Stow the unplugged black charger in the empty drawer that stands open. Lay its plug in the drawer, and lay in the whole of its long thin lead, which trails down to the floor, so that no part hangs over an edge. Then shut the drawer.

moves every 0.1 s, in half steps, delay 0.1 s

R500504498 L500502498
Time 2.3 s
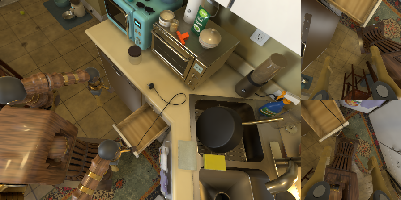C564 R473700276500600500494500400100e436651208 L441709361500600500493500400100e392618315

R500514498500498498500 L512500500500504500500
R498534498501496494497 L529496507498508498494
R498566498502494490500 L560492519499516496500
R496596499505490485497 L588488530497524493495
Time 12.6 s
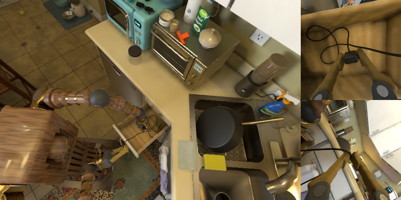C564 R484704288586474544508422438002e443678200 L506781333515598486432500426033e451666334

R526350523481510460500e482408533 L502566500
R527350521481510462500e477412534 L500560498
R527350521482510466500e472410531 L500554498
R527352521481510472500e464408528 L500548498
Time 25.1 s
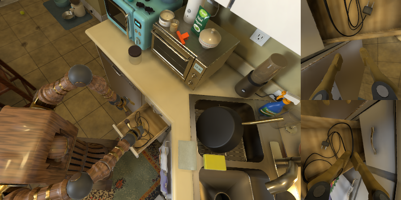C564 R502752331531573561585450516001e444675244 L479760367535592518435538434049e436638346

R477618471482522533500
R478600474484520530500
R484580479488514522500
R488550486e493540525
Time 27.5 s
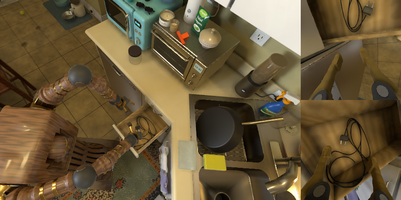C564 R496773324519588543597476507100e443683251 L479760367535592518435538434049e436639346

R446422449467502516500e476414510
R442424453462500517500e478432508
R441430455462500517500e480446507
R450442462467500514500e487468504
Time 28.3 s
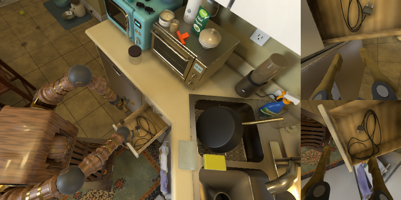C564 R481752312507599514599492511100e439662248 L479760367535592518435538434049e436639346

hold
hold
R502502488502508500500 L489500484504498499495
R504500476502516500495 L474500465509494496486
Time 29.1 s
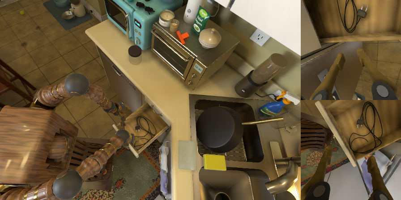C564 R482751306508599514600492497095e438659245 L472760358538589527440546434035e435638335

Le507498560
Le511500596
R501502494500502500497 L498502491502498500491e511504604
R506500477502514500500 L476500465509494498500e511508549
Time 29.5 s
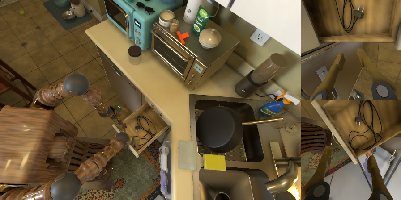C564 R482750304509598515599492491095e438657243 L469760355539587531442549435035e435638335

R510498457504528499495 L449500434516488493483
R515494438506542499500 L424498405525484488500
R515494428508548499497 L412500390529482485491e501534374
R518492426508550499500 L408506390531480485500e510554388
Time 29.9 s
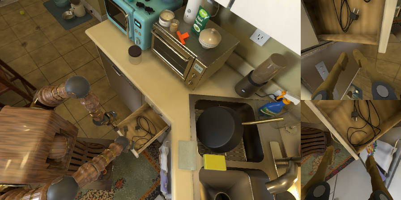C564 R484750298512598515597492476085e438654240 L461759345540582540448557436012e436639333

R517494428510552500497 L408514392532478483495e528580414
R517492428511552498500 L419536398533478484500e548618429
R518494426509552498496 L434562407533478486500e559656442
R518494426508552499500 L460588428531480487500e563682465
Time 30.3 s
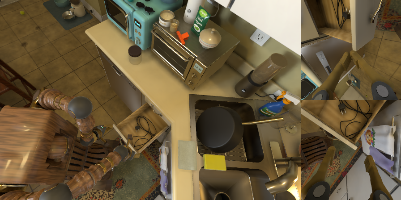C564 R487748287517597517586494450079e435649235 L447762329542570558461572442000e438650315

R520492426508550499497 L484604452526482489500e557690488
R518492426508550499500 L508594481520488489500e547660519
R518492426508550499497 L524574504514492492500e539618544
R517494428508550499500 L534546523e533572563
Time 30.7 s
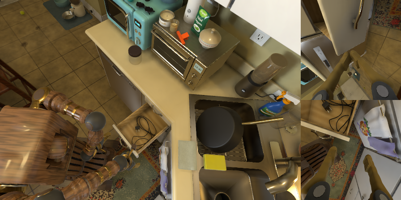C564 R489747275522596516569496428072e433644231 L445776321540558571471581450000e447678310

R517494432508548499500 L543526532e531542577
R515496442506542499500 L548512539e525512574
R510496455504532499500 L553506544e520498569
R507498471504520499500 L567504557
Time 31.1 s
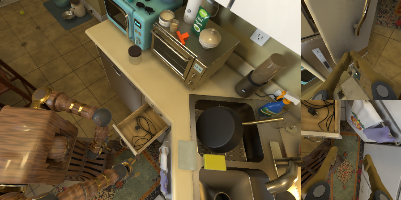C564 R492745265526595514549499413072e431641228 L451780326539556573473583451000e452688319

R503500482 L583502570
L598502585
L605502591
L609500593
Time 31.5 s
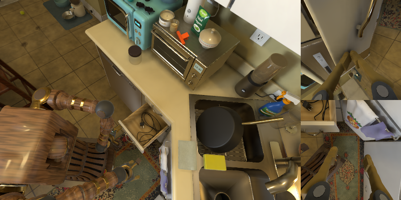C564 R492745263528595514543500410072e430640227 L463780337539557572472582451000e454685328

L609500593
L609500593
L609500593
L607500593
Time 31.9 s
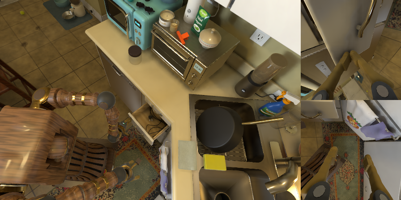C564 R492745263528595514543500410072e430640227 L480780352539557573472582451000e455682339

L607500593
L596500585502502498500
L584500574
L567500557
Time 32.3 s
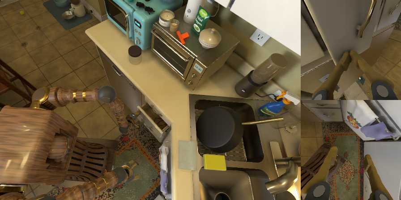C564 R492745263528595513543500410072e430640227 L496780366539556573473583451000e455681348

L553500544
L541502534
L532502526
L525502519
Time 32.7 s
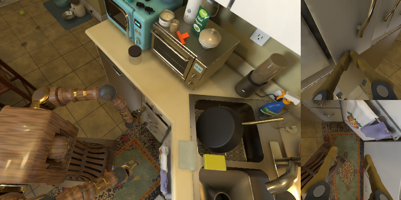C564 R492745263528595513543500410072e430640227 L504780373540556573473583451000e455683352

L520502514
L516502513
L514502511
L511502508
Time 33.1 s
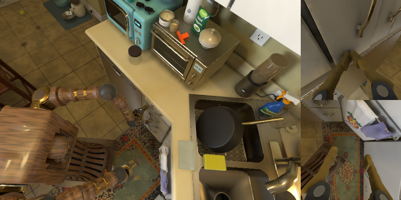C564 R492745263528595513543500410072e430640227 L507780375540556573473583451000e455684353

hold
hold
hold
L502502500
L504502501
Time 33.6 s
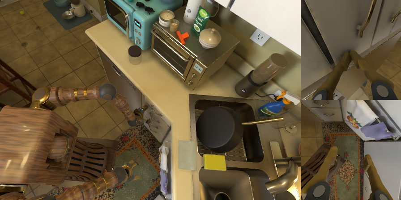C564 R492745263528595513543500410072e430640227 L508780376540556573473583451000e455684353

L506502503
L507502505498498500500
L509502506
L511502508
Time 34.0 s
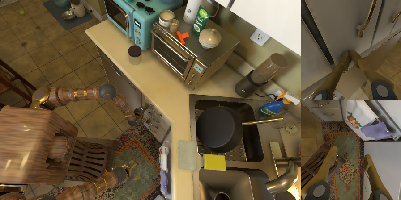C564 R492745263528595513543500410072e430640227 L508780376540556573473583451000e455684353

L513502508
L500502498
hold
hold
